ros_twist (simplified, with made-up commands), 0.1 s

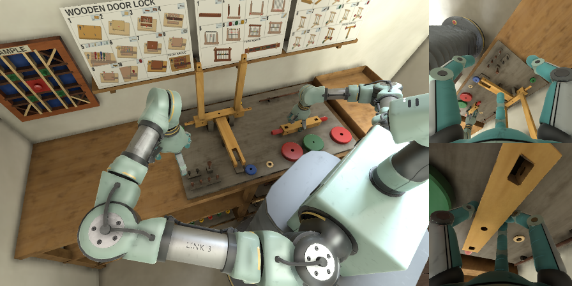R 382 -480 855, 3 -12 -99, 91 -41 8, 29, tips 0 -49 146, 9 7 142, -2 6 145. L 473 226 1169, 0 0 -100, 71 70 0, 100, tips 0 58 147, 50 -29 147, -50 -29 147. Base. Camera 133 383 1780, 40 -39 -83, -68 -73 2

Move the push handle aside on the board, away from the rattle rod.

right_twist: {linear: {x: 0.000, y: 0.000, z: 0.000}, angular: {x: 0.00, y: 0.00, z: 0.00}}
right_gripper: {position: 0.015}
right_thumb: {thumb_x: 0.000, thumb_y: 0.000, thumb_z: 0.000}
right_index: {index_x: 0.000, index_y: 0.000, index_z: 0.000}
right_middle: {middle_x: 0.000, middle_y: 0.000, middle_z: 0.000}
left_twist: {linear: {x: 0.000, y: 0.000, z: 0.000}, angular: {x: 0.00, y: 0.00, z: 0.00}}
left_gripper: {position: 0.100}
left_thumb: {thumb_x: 0.000, thumb_y: 0.000, thumb_z: 0.000}
left_index: {index_x: 0.000, index_y: 0.000, index_z: 0.000}
left_middle: {middle_x: 0.000, middle_y: 0.000, middle_z: 0.000}
cmd_vel: {linear: {x: 0.000, y: 0.000}, angular: {z: 0.00}}
